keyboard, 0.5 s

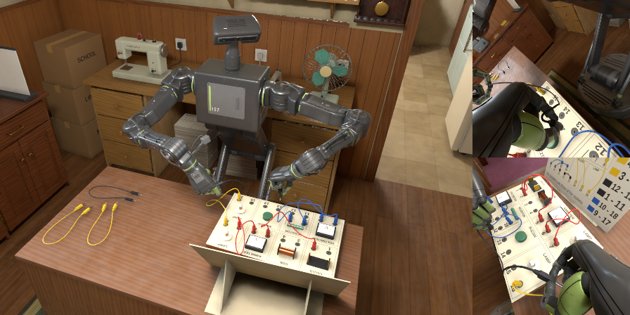R -55 897 1080, 43 74 52, 41 35 -84, 0, tips 18 35 106, 19 57 107, 7 45 63, -10 43 56, -22 41 51. L 179 919 1084, 0 100 1, 82 1 -58, 0, tips 12 -38 124, 18 -58 126, 6 -45 63, -11 -43 56, -22 -41 51. Base. Camera 1827, 1 58 82, 100 -1 0

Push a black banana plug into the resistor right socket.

R> a1 f20 s1 x1 L> a1 f36
